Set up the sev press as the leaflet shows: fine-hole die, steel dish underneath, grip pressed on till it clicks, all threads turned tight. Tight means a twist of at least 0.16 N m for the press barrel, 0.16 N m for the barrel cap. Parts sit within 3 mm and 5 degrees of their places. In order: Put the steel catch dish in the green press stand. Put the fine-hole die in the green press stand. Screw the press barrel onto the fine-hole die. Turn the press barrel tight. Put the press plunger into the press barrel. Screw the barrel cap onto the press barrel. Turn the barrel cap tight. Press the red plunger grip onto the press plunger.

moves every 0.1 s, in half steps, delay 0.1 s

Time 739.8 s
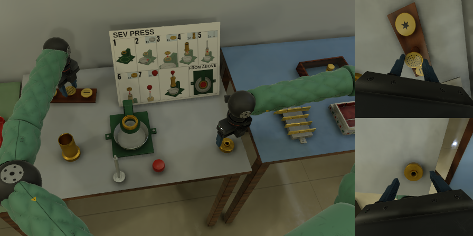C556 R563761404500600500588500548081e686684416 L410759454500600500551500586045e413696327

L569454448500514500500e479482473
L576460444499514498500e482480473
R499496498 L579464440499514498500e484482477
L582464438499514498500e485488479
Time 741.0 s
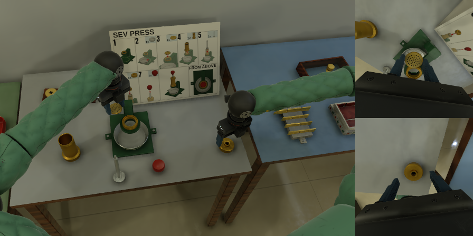C556 R563760404500600500588500548081e686684416 L462737417500600501576500566045e400681306

L556492458497510499500
L542508469500508500500
L521524481
L507530491
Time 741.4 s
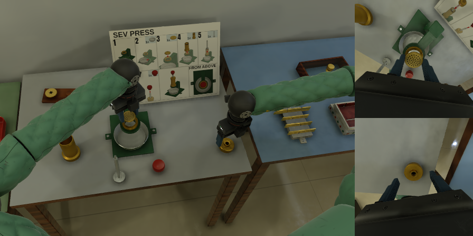C556 R563760404500600500588500548081e686684416 L473737409499600500580500560045e400679306

L501526497499500498500
L501516497
L499506498
L499500498
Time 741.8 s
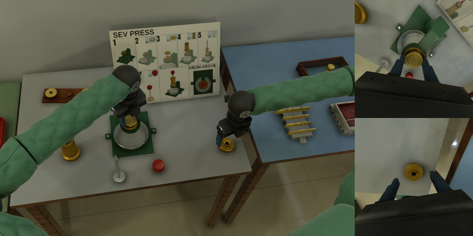C556 R562760404500600500588500548081e686684416 L473742409500600500580500560045e400682306

hold
hold
hold
hold
hold
hold
L499498498
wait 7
L499498498
hold
hold
L497498499
Le504500507
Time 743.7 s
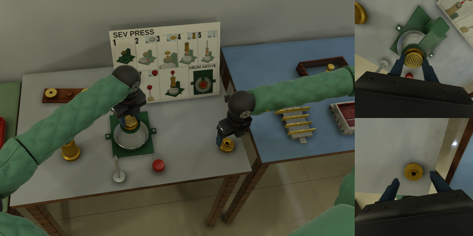C556 R563760404500600500588500548081e686684416 L473743409500600500580500560045e400683306

hold
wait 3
L501498497500500500513
hold
hold
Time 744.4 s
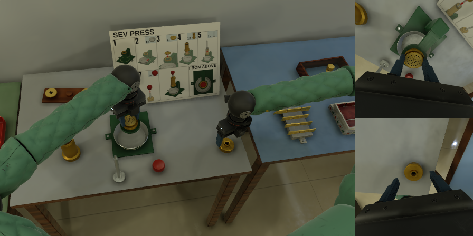C556 R563760404500600500588500548081e686684416 L472743410500600500580500560045e400682306

hold
hold
hold
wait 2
L498490497500500500516
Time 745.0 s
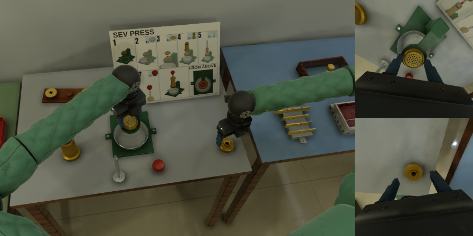C556 R563760404500600500588500548081e686684416 L473743409500600500580500560058e400682306

L491484493
L467478487500496500500
L440476477502492499500
L416480468502490499500e470502445
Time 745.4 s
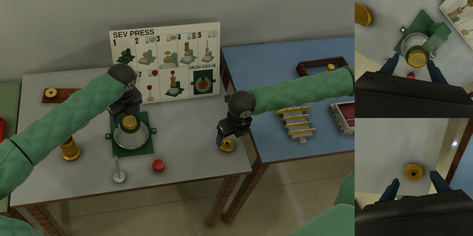C556 R563760404500600500588500548081e686684416 L466739407500600500578500562074e397681300

L403488464500488500500e469504439
L398492465500488500500e470506437
L400494464500488500500
L400492464499488503500
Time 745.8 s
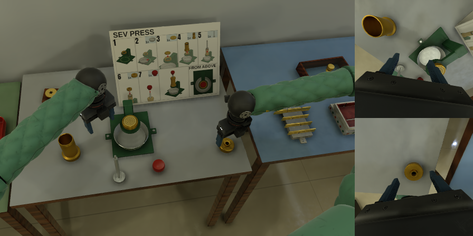C556 R562760404500600500588500548081e686684416 L447738400501600500573499568074e391681289

L401494465499488503500
L404498466500488500500e481512448
L415506469500490500500e484512454
L446514478500492500500e491514477
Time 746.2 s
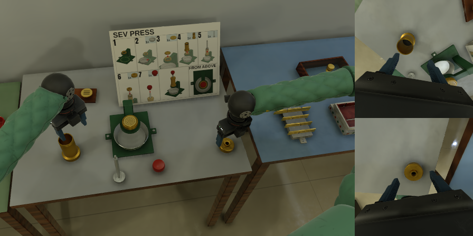C556 R563760404500600500588500548081e686684416 L426737393500600500567500574074e386683274

L471520487
L491514496
hold
hold
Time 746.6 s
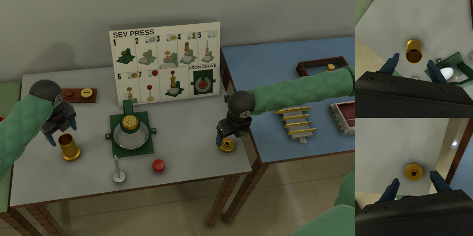C556 R562760404500600500588500548081e686684416 L420741391500600500565500576074e384685269

hold
L501498497
hold
hold
hold
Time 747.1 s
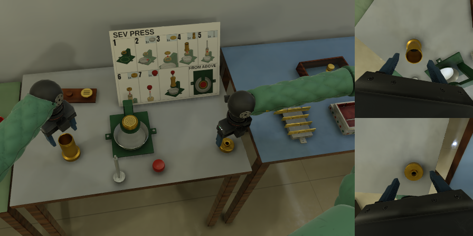C556 R562760404500600500588500548081e686684416 L420741391500600500565500576074e384685269

hold
hold
L502496499
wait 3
L502502499
L502508499
L501522497
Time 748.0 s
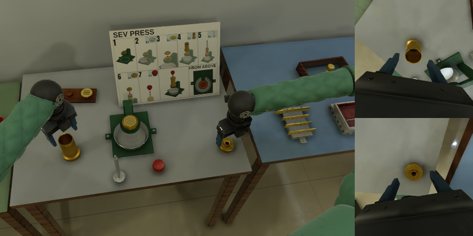C556 R562760404500600500588500548081e686684416 L420742391500600500565500576074e384686270

L501536497
L501548497
L499550498
L499536498e501516509
